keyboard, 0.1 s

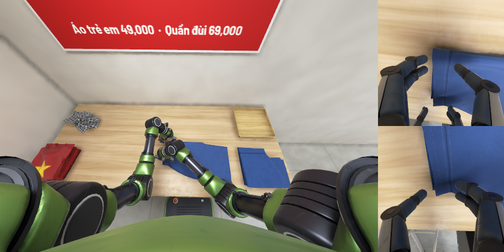R -159 853 272, -9 100 1, 99 9 -4, 52, tips 0 -35 145, 12 34 146, -12 34 146. L -160 856 414, -8 100 1, 100 8 -3, 48, tips 0 33 145, 12 -32 147, -12 -32 147. Base. Head 0 57. Camera 1719, 0 84 54, 100 0 0

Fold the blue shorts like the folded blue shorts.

L> r1
